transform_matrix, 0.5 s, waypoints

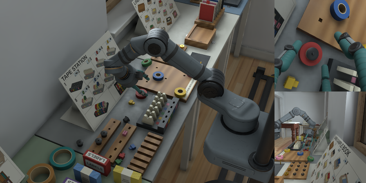R 562 -130 55, -19 -59 -79, -25 -75 61, 80. Base. Camera -16 1084 1232, 33 -67 -67, -90 -44 -1
matrix: 0.951 -0.247 -0.186 0.562 -0.309 -0.749 -0.586 -0.130 0.006 0.614 -0.789 0.055; gripper: 0.080
base: 0.000 0.000 0.000

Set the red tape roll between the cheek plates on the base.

matrix: 0.984 -0.055 -0.168 0.565 -0.177 -0.318 -0.931 -0.122 -0.002 0.946 -0.323 0.059
